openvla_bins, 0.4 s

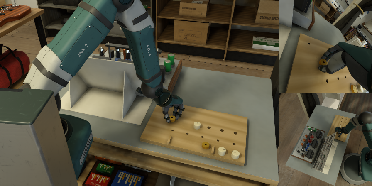R 133 100 1105, 3 81 59, 81 -37 46, 22, tips 15 28 125, 24 64 126, 7 65 125. Base. Camera 767, -3 -81 -59

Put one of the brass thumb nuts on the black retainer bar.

128 128 128 128 128 128 11 129 136 125 127 125 127 127 125 127 128 128 128
